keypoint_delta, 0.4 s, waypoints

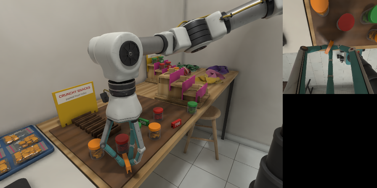R -53 320 316, -2 100 0, 96 2 28, 6, tips 0 -15 199, 6 5 198, -3 5 198. Base. Camera 370, -2 36 93, 100 6 0

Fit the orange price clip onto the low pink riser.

R531450568507500496494500504t500518494i488489494m513482491
